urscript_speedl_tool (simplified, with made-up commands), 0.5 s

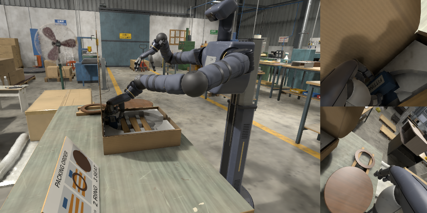R -91 162 1319, 0 100 0, -98 0 -18, 96, tips 15 -12 123, 21 106 124, 4 106 125, -13 107 122, -28 104 102. L -213 345 882, -14 97 -19, 95 18 26, 19, tips 15 -24 124, 15 -70 125, 6 -45 63, -10 -42 56, -22 -42 51. Base. Camera 428, 1 30 95, 100 -3 0

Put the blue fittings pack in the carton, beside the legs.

right: speedl(in_tool([0.000, 0.000, 0.000, 0.00, 0.00, 0.00]), a=5)
right: rq_move(0)
right: set_thumb([0.000, 0.000, 0.000])
right: set_index([0.000, 0.000, 0.000])
right: set_middle([0.000, 0.000, 0.000])
right: set_ring([0.000, 0.000, 0.000])
right: set_little([0.000, 0.000, 0.000])
left: speedl(in_tool([0.003, 0.002, 0.024, 0.00, 0.00, 0.00]), a=5)
left: rq_move(246)
left: set_thumb([0.000, 0.000, 0.000])
left: set_index([0.000, 0.000, 0.000])
left: set_middle([0.000, 0.000, 0.000])
left: set_ring([0.000, 0.000, 0.000])
left: set_little([0.000, 0.000, 0.000])
set_base([0.000, 0.000, 0.000])
